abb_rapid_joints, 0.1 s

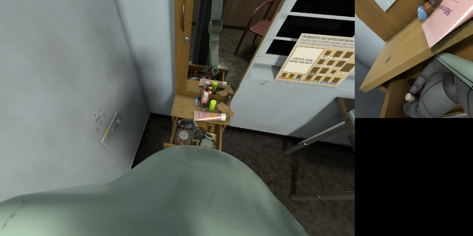R joints 12 21 28 91 -54 -37, 611 123 55, 3 95 -31, 97 -11 -21, 10, tips 20 36 149, 21 77 150, 8 52 90, -13 48 80. Torso joints 591. Base. Camera 95 17 1005, 50 13 -86, 25 -97 0
MoveAbsJ [12.3,20.7,27.9,91.0,-54.0,-37.3], vmax, fine, tool0;
g_MoveTo 9.7;
Set_thumb [19.5,35.8,148.7];
Set_index [20.7,76.7,150.4];
Set_middle [8.2,52.5,89.8];
Set_ring [-13.0,48.2,80.2];
Set_torso [590.7];
Set_base [0.0,0.0,0.0];

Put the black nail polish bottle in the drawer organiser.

MoveAbsJ [12.1,20.2,28.7,91.4,-53.7,-37.1], vmax, fine, tool0;
g_MoveTo 9.5;
Set_thumb [19.7,36.0,148.2];
Set_index [20.8,77.0,149.8];
Set_middle [8.2,52.5,89.9];
Set_ring [-13.0,48.2,80.3];
